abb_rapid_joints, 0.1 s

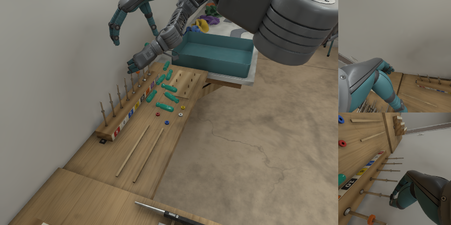R joints 11 56 -47 127 -13 -65 15, 481 -269 164, 48 -59 -65, 78 63 1, 5, tips 14 34 125, 15 63 126, 6 44 68, -10 41 60. L joints 91 23 -78 108 58 -96 79, 514 -7 422, 0 0 -100, -100 0 0, 96, tips 15 12 123, 21 -106 124, 4 -106 125, -13 -107 122. Torso joints 617. Base. Camera 669 602 667, -30 -70 -65, -92 39 0
T_ROB_R: MoveAbsJ [10.6,56.3,-47.0,127.3,-13.3,-64.6,14.9], vmax, fine, tool0;
T_ROB_R: g_MoveTo 4.6;
T_ROB_R: Set_thumb [14.2,33.9,125.1];
T_ROB_R: Set_index [15.1,63.2,125.9];
T_ROB_R: Set_middle [6.5,43.7,67.8];
T_ROB_R: Set_ring [-9.7,41.3,60.4];
T_ROB_L: MoveAbsJ [91.1,23.1,-77.8,107.6,57.8,-96.4,79.1], vmax, fine, tool0;
T_ROB_L: g_MoveTo 96.0;
T_ROB_L: Set_thumb [15.1,12.0,123.1];
T_ROB_L: Set_index [21.1,-105.7,124.2];
T_ROB_L: Set_middle [4.0,-106.3,125.3];
T_ROB_L: Set_ring [-12.5,-106.9,121.6];
Set_torso [617.3];
Set_base [0.0,0.0,0.0];

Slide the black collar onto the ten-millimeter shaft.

T_ROB_R: MoveAbsJ [9.7,55.3,-47.8,125.6,-15.9,-63.9,15.6], vmax, fine, tool0;
T_ROB_R: g_MoveTo 0.0;
T_ROB_R: Set_thumb [15.2,42.6,122.7];
T_ROB_R: Set_index [16.1,55.3,123.8];
T_ROB_R: Set_middle [6.4,43.8,68.0];
T_ROB_R: Set_ring [-9.7,41.3,60.5];
Set_base [0.2,0.1,0.0];
